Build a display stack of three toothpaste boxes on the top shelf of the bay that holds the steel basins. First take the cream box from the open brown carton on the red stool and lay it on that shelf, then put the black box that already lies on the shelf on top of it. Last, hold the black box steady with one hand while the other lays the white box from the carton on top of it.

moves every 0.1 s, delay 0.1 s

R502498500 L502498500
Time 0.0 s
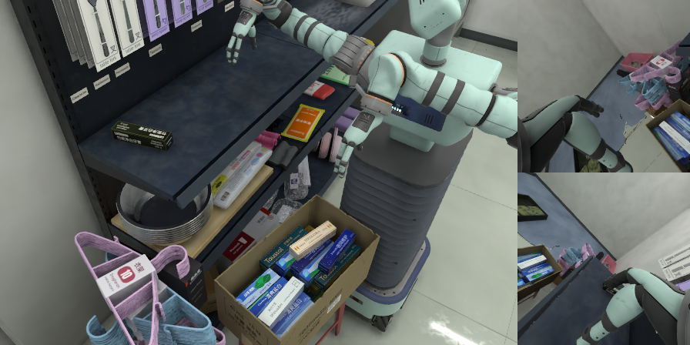C544 R495650530500600500441500420081t513490603i518589604m503590605e524653603 L556654423500600500559500580081t513510603i518411604m503410605e639624415

R502495501 L502495501e501495502
R503488502e501490502 L502488502e503483507
R503480502499500501500e503481503 L503479502499500501500e505472510
R503474502e502475503 L504473502e506469511
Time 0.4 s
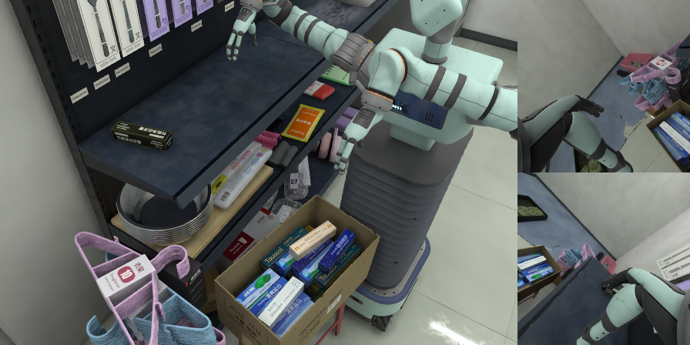C544 R495646530500600500441500420081t513490603i518589604m503590605e524651603 L556650423500600500559500580081t513510603i518411604m503410605e640620416

R503472502e501472501 L503472502e504470511
R502475500e501474501 L501476500e502474510
R501479499e501477501 L500480499e501479507
R500481499e501478501 L501481498e501480506
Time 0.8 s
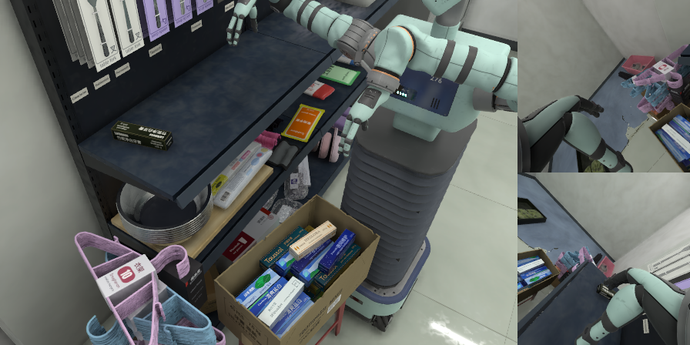C544 R495635531499600499441499420081t513490603i518589604m503590605e525639604 L556639424500600499559501580081t513510603i518411604m503410605e642607421

R501481499e501478502 L501481499e501479506
R502480499500500500500e501477501 L501481500e501479506
R502481500e500478501 L502483500e500480505
R501488500501500500500e500484501 L502490499501500500500e500485503
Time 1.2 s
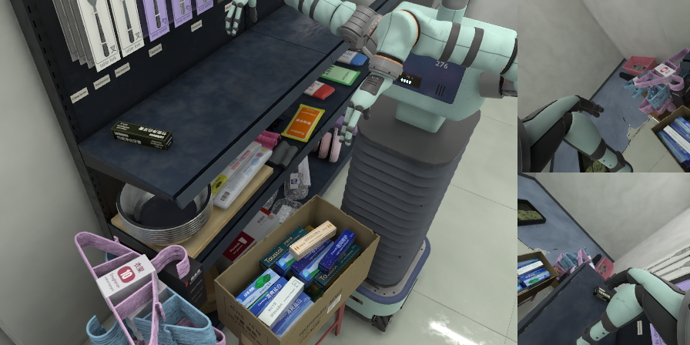C544 R495627531500600500441499420081t513490603i518589604m503590605e526629605 L556631423500600499559501580081t513510603i518411604m503410605e643597424

R501496499 L501497499
hold
hold
hold
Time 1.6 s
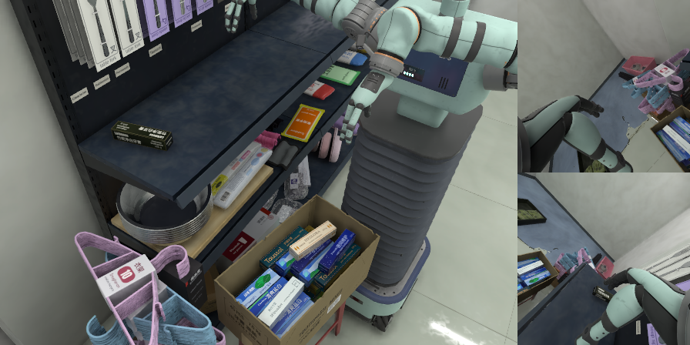C544 R495626530500600501441500420081t513490603i518589604m503590605e526625605 L556630423500600500559500580081t513510603i518411604m503410605e643593425

hold
R508511503498496500500t500504501i500496501m500496500 L507494497502498504500
R514526504497491500500t500510501i500490501m500490500 L511490491504496508500
R519537504496487501500t500505501i500497501m500498500 L514487487505495511500
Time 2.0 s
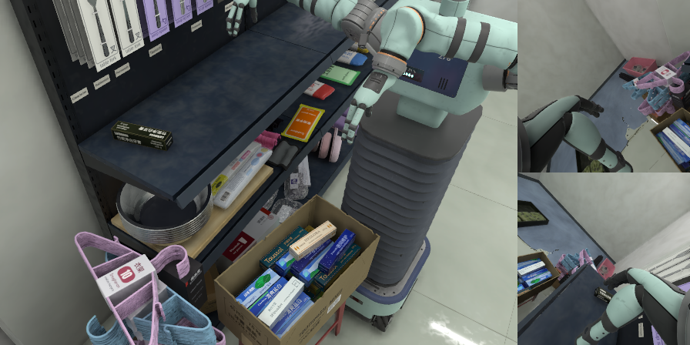C544 R496630531500600499444499417081t513491604i518587605m503588605e526628607 L557629422496600502558500582081t513510603i518411604m503410605e645593424

R521545502496485501500t500519502i500488502m500493500 L517485485506494513500
R521548499496484500500t500503500i500497500m500497500 L517485484507494514500
R521548495495483500500i500498500m500495500e513552502 L517485484507494514500
R520546490495482500500i500502499 L517485484507494514500
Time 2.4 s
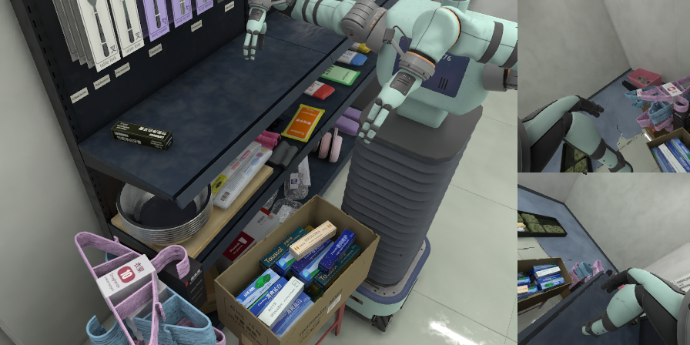C544 R505651531500600492464493407062t513504606i518577607m503581605e531647612 L562623416476597510550503587081t513510603i518411604m503410605e656594419

R519546485495482500500t500509500i500497500m500496500 L517485484507493514500
R518544480498482500500t501525498i499485500m500491499 L517485484507493513500
R517542476501482499500t500499500i500502500m500499500e498527483 L517485484507494514500
R515539471504483498500t500491499i500504499m500502500e489520477 L516486484507494514500
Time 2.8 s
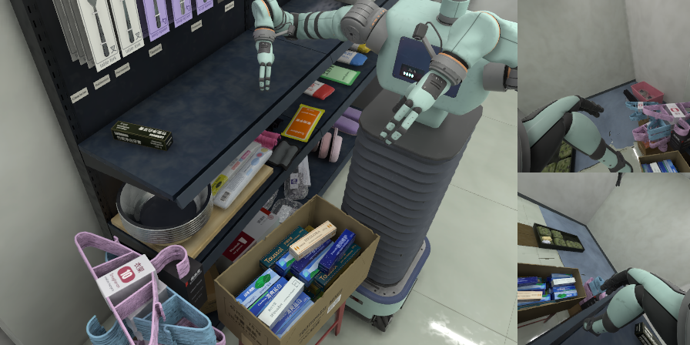C544 R512672523502599488491488401046t513514605i517571606m504574605e536667609 L568617409455588516540503592081t513510603i518411604m503410605e669597415

R514537466506484499500 L516487485507494513500
R512534462507484499500 L514489487506495511500
R510532459507484499500m500501500e474507460 L512490489505495510500
R509529456506485499500e476510452 L510491491504496508500
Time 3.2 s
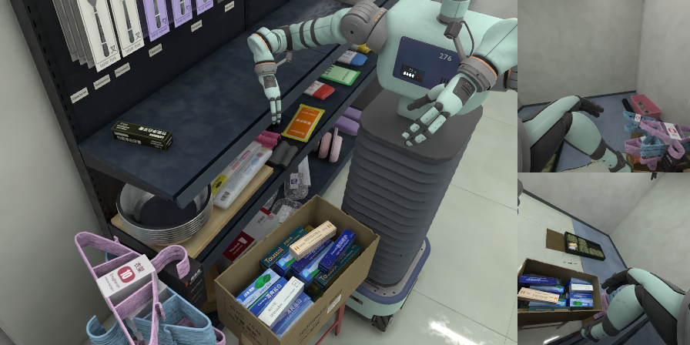C544 R518689507507600498517497401064t513501604i518578605m503578605e529673597 L574612402438576520532501595081t513510603i518411604m503410605e679600414

R508526455506486499500e480511447 L507493495502498506500
R507524454506487499500e485512444 L505496498501499503500
R507525454505487499500e491514443 L503498500
R507527455505487499500e496514444
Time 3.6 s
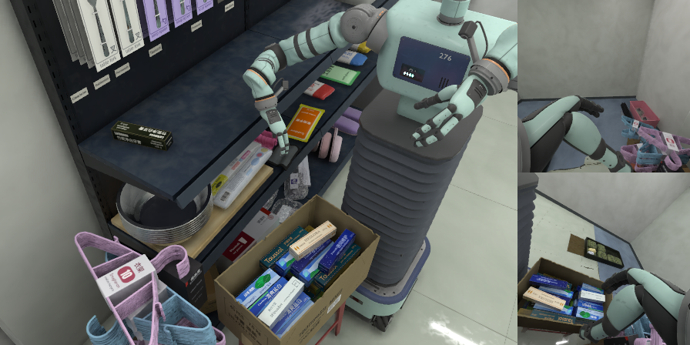C544 R521701487508599510538506408065t513501604i518578605m503578605e520677575 L576610400432571520528500596081t513510603i518411604m503410605e684601414

R508529456505487499500e502513444
R509532459505486499500e507511445
R510535462505486499500e511510446
R511538467505487500500e516510450
